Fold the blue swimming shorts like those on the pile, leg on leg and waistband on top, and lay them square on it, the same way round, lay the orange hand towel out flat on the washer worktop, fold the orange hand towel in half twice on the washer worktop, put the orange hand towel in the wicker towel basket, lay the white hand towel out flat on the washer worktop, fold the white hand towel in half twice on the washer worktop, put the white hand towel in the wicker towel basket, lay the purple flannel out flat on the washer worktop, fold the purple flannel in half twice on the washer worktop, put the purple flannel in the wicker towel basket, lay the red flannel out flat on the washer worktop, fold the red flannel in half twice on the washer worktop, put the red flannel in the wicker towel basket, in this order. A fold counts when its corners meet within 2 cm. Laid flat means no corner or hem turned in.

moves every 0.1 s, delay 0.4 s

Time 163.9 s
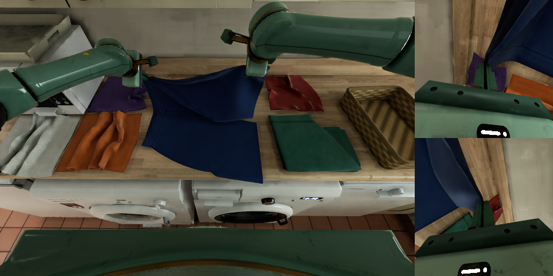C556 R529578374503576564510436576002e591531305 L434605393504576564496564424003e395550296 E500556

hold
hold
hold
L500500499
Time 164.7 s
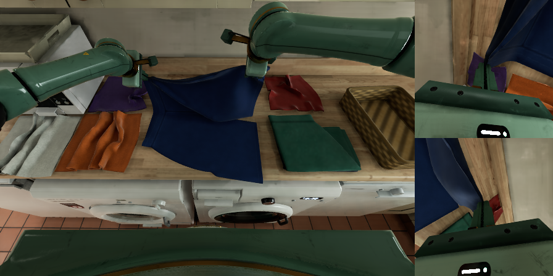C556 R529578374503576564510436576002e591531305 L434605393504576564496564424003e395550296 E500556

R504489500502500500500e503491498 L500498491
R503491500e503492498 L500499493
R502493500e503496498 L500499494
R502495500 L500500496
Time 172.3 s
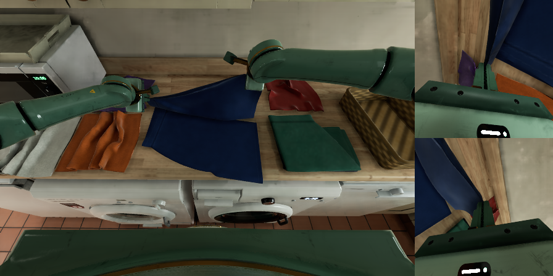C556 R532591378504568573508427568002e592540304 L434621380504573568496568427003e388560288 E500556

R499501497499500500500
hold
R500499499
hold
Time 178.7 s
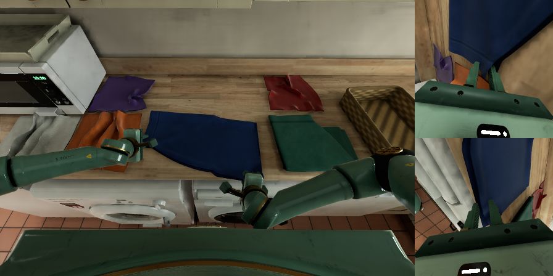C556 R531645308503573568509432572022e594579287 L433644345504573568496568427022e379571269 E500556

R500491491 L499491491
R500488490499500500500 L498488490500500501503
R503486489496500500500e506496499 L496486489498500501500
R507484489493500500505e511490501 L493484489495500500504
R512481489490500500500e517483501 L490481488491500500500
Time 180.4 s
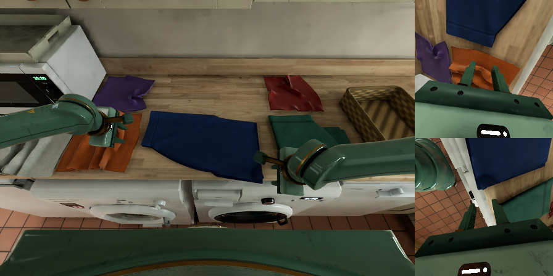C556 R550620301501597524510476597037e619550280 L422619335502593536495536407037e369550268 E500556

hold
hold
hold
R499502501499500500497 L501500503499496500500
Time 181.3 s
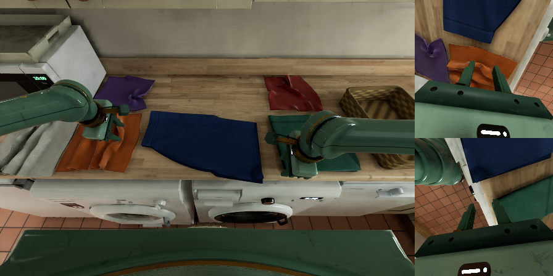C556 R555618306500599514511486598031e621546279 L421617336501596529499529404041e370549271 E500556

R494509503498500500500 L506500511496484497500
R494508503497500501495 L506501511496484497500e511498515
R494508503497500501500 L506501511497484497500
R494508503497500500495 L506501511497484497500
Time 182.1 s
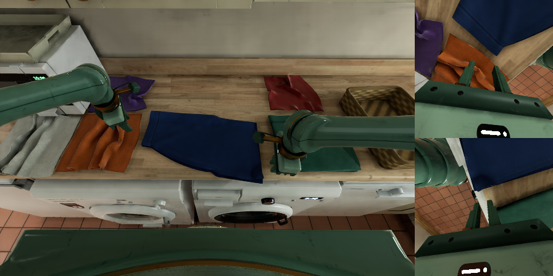C556 R549626309500600506510494599011e614550286 L426618345499598518544517412041e380550283 E500556

R495508503498500501500 L505501511497484498500
R496508503499500500500 L506501510497484498500
R496508502 L506501510498484499500
R496507502500500500503 L505502510498483499500
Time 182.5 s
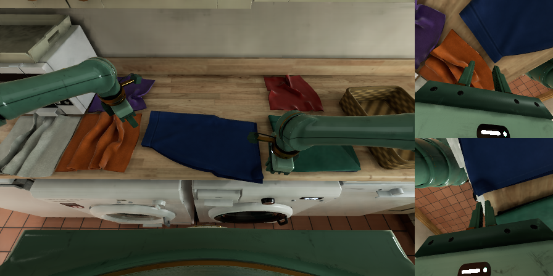C556 R547629310500600502510498599007e611553288 L428619350500599512565509424041e385551288 E500556

R496507502500500500503 L505502509498483499500
R496507503500500500497 L505501509498484499500
R497508502 L505501509498484500500
R497507502 L505502510497484500500
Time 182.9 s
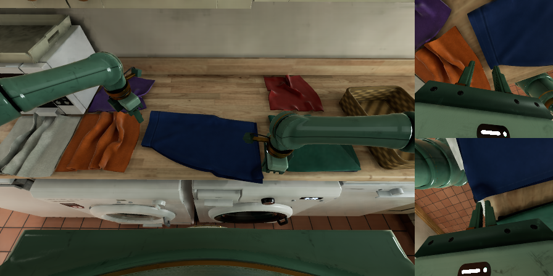C556 R545633311500600500510500599007e609555289 L430620355500600508581505442041e390551293 E500556

R497507502 L505502509497483499500
R497506502 L504501509498484499500
R498506502 L504501508499486500500
R498505501 L504501507499488500500
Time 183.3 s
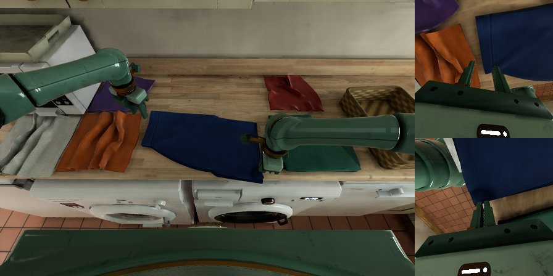C556 R544637312500600500510500599004e607557290 L432621359499600504593502464041e396551297 E500556

R498504500 L503501504499491499500
R499502500 L501500503499493499500
L501500501
R500500500
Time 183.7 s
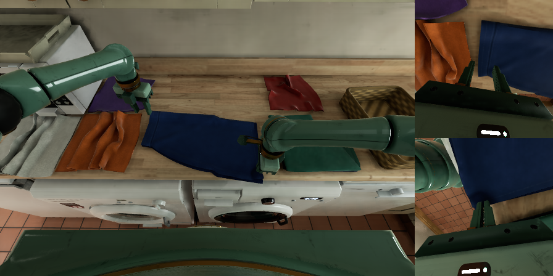C556 R543639313500600500510500599004e605559291 L434622363500600501599501486041e402551300 E500556

hold
hold
hold
R500501499
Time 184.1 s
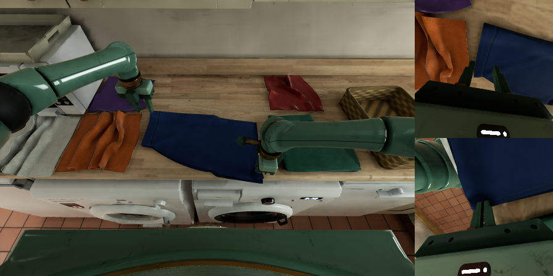C556 R542640313500600500510500599004e605559291 L435622364501600500600499494041e403551301 E500556

R500504498
R500505497
R500505497
R500505497
R500505497
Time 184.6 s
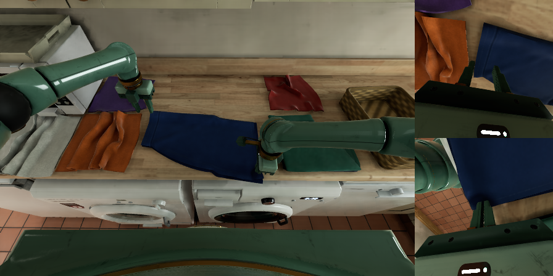C556 R542641313500600500510500599004e605560291 L435622364501600500600499494041e403551301 E500556

R500505498
R501505498
R501505497
R500505497
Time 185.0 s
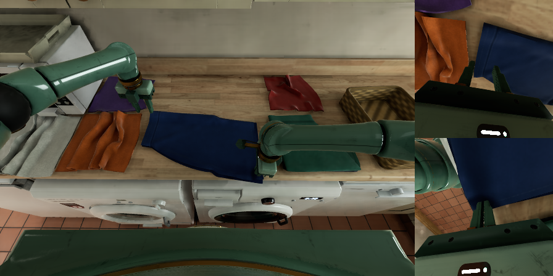C556 R542644312500600500510500599004e604561291 L435622364501600500600499494041e403551301 E500556

R500505497
R500505498
R500505498
R500499499
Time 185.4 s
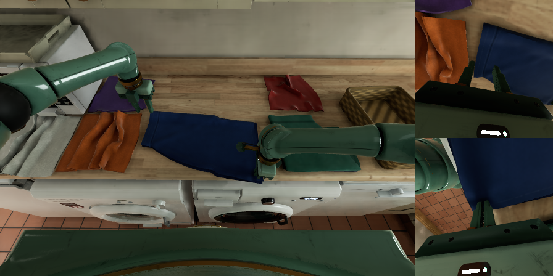C556 R542646311500600500510500599004e604562290 L435622364501600500600499494041e403551301 E500556

hold
hold
hold
hold
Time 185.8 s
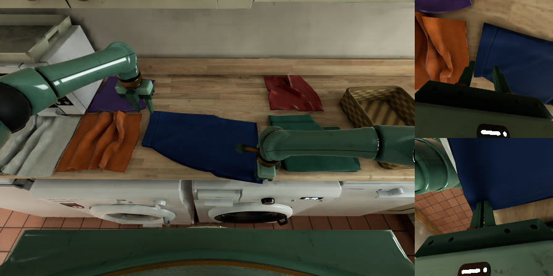C556 R542646311500600500510500599004e604563290 L435622364501600500600499494041e403551301 E500556

hold
R501489499500500500505
R501477498500500500510
R503468498
R505464498500500500506
R510463498
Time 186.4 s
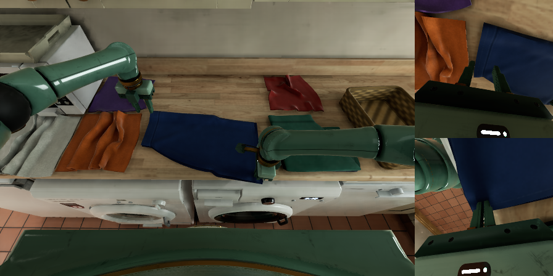C556 R542646311500600500510500599007e605562290 L435622364501600500600499494041e403551301 E500556

R516464498499500500507
R523466499
R528467499500500500506
R534469498
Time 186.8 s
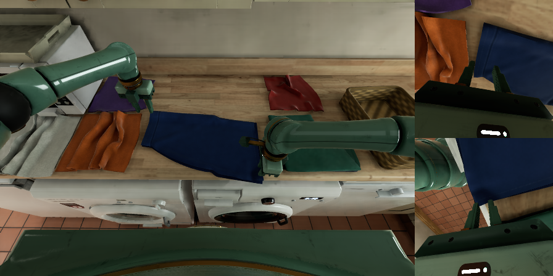C556 R544632310500600501510499599020e610553289 L435622364501600500600499494041e403551301 E500556

R538472498499500500505
R537477499
R535482499
R529487500500500499500
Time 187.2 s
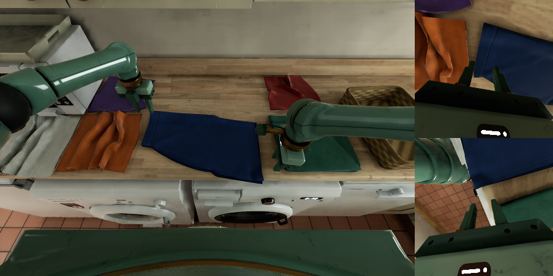C556 R554618309499600501510499599033e620544280 L435622364501600500600499494041e403551301 E500556

R521491500
R511495500
R504498500500500500503
hold
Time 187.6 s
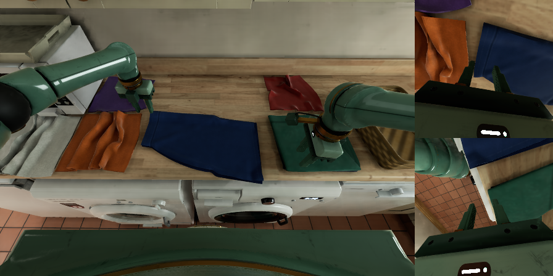C556 R570609309499600500510500599038e628539268 L435622364501600500600499494041e403551301 E500556

hold
hold
hold
hold
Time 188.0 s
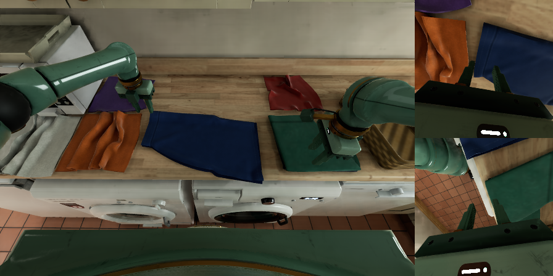C556 R574607309499600500510500599041e629538266 L435622364501600500600499494041e403551301 E500556

L500499500
R500499499e500502501 Le498502500
Re501504501 Le496504501
hold
R499498500e501508500 L500498500e496505501
Re501511500 L500498499e495507501
Re501512500 Le494509501
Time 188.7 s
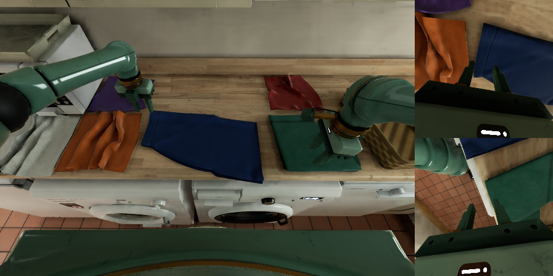C556 R574605309500600500510500599041e629537266 L434620364500600500600500494041e402550301 E500556

Re501511500 Le495508502
R500499500e501513501 Le495509502
Re501514501 Le494509502
R500499500e501515501 Le494510502
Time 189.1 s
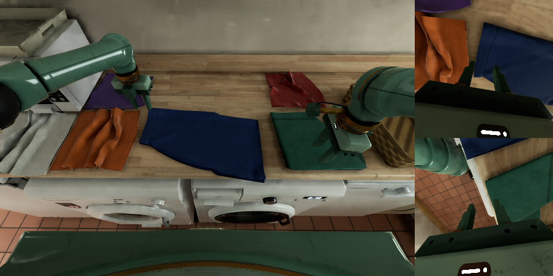C556 R574600308500600500510500599041e630535265 L435615363500600500600500494041e401548300 E500556

Re501515502 Le495511502
Re501514502 Le495510503
R500499500e501514502 Le495510503
Re501516503 Le495511503
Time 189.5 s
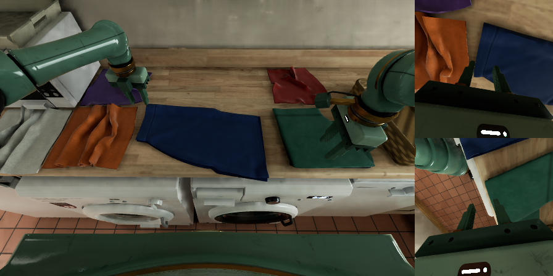C556 R574591306500600501510499599041e631532262 L435606361501600500600499494041e398543299 E500556

Re500516503 Le495511503
Re500516504 Le496511503
R499499499e500515504 Le496510503
Re500514504 Le496509503
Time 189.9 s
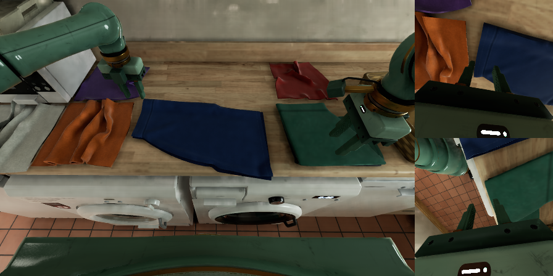C556 R574582304500600501510499599041e631529261 L435597359501600500600499494041e396538298 E500556

Re500515505 Le496510503
Re500513504 Le497509503
Re500511504 Le498508503
Re500509504 Le498506502
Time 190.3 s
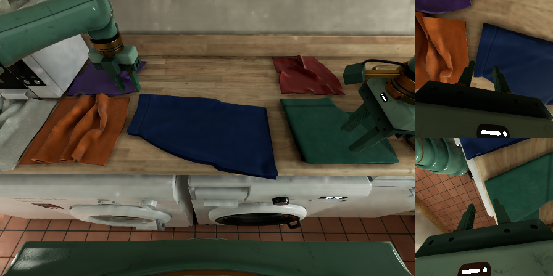C556 R574572301500600501510499599041e631527259 L435587356501600500600499494041e393533296 E500556

Re500508504 Le498506502
L500501499
R500501500499500500500e500505502 Le499504501
Re500504502
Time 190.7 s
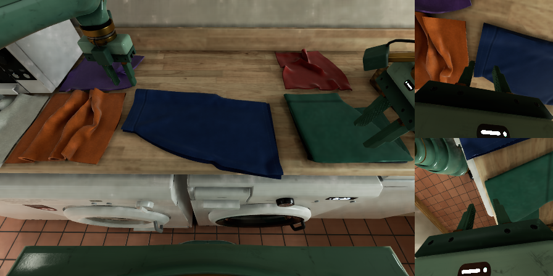C556 R574565298500600501510499599041e631524258 L435579353501600500600499494041e392529294 E500556

hold
L500500500
hold
hold
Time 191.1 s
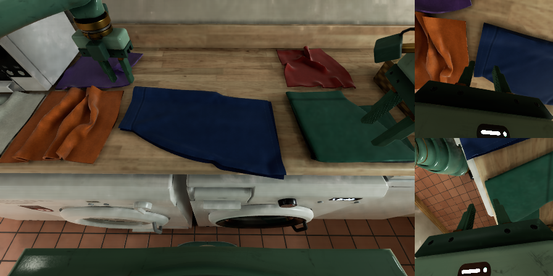C556 R574562297500600500510500599041e631523258 L435576352501600500600499494041e392528294 E500556

hold
hold
L499500500 B500499500
L498500500 B500498500
L497500500 B500497500
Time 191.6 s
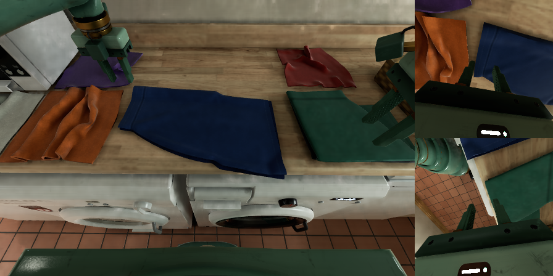C556 R574562297500600500510500599041e631523258 L435576352501600500600499494041e392528294 E500556

L496500499 B500496500
L494500499 B500495500
L493499500 B500494500
L493499500 B500493500
L492500500 B500492500
